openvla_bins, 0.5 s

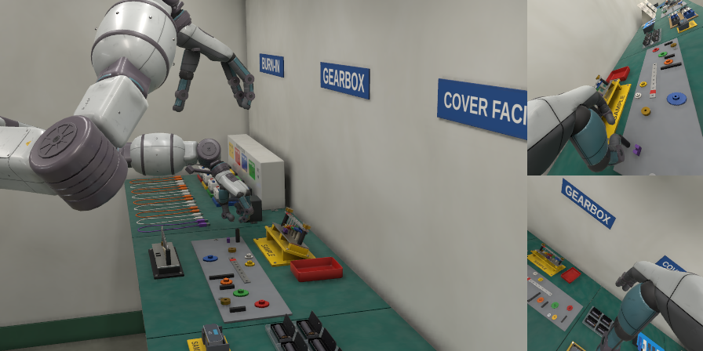R -111 -157 1408, 2 98 22, 94 -10 32, 119, tips 21 -14 152, 30 130 154, 6 130 155. L -85 151 2145, 9 98 15, -78 -2 63, 11, tips 24 -36 134, 26 -80 136, 9 -55 93. Base. Camera 691, -2 -98 -22

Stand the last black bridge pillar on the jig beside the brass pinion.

128 128 128 128 128 128 255 128 128 128 128 128 128 128 128 128 131 128 129 127 129 128 24 128 128 128 128 128 128 128 128 128 128 128 128
